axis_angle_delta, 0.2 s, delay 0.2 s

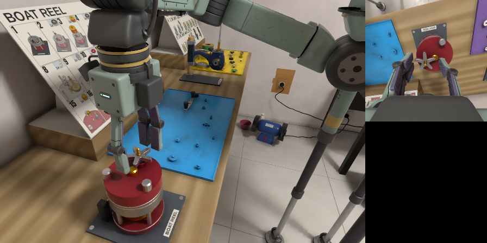R 677 240 146, 0 0 -100, 43 90 0, 60. Camera 586 512 387, 5 -84 -55, -100 -6 1

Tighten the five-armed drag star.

position: -0.2 0.0 0.0; rotation: 0.00 0.00 1.00 51.2
